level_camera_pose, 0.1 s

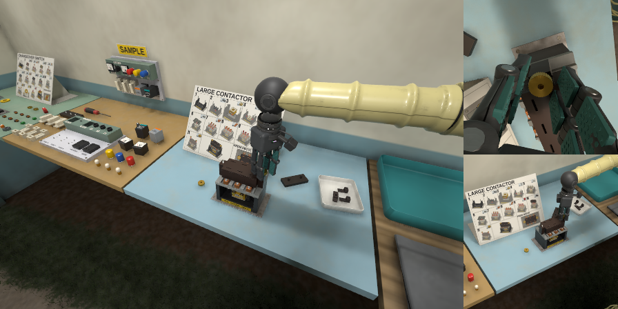R 97 419 479, 0 100 0, -86 0 -51, 34. Base. Camera 580, 0 60 80, 100 0 0
R524605370500600500414500449034 B500500500

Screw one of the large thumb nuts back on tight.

R524605370500600500411500454017
